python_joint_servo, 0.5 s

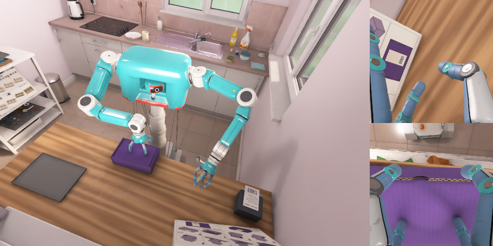R joints 69 15 -69 89 73 -93 42, 383 10 950, -6 0 -100, 74 67 -5, 103, tips 0 -59 123, 58 0 123, 0 58 123, -67 0 123. L joints 77 77 -115 97 102 7 86, 553 373 961, 69 -39 -61, -48 -88 3, 29, tips 0 22 123, 90 0 114, 0 -21 123, -92 0 112. Torso joints 535. Base. Camera 991 290 1840, -69 -5 -72, -16 98 10
right.servo_j([1.213, 0.269, -1.196, 1.554, 1.275, -1.631, 0.728])
right.gripper.move(0.103)
right.move_thumb(0.000, -0.059, 0.123)
right.move_index(0.058, 0.000, 0.123)
right.move_middle(0.000, 0.058, 0.123)
right.move_ring(-0.067, 0.000, 0.123)
left.servo_j([1.346, 1.346, -1.999, 1.690, 1.784, 0.129, 1.495])
left.gripper.move(0.029)
left.move_thumb(0.000, 0.022, 0.123)
left.move_index(0.090, 0.000, 0.114)
left.move_middle(0.000, -0.021, 0.123)
left.move_ring(-0.092, 0.000, 0.112)
torso.move(0.535)
base.move(0.000, 0.000, 0.000)

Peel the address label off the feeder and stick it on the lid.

right.servo_j([1.219, 0.239, -1.194, 1.458, 1.307, -1.635, 0.668])
right.gripper.move(0.106)
right.move_thumb(0.000, -0.059, 0.124)
right.move_index(0.059, 0.000, 0.123)
right.move_middle(0.000, 0.060, 0.124)
right.move_ring(-0.061, 0.000, 0.123)
left.servo_j([1.274, 1.527, -2.127, 1.624, 1.388, 0.394, 1.249])
left.gripper.move(0.030)
left.move_index(0.094, 0.000, 0.110)
left.move_ring(-0.096, 0.000, 0.108)
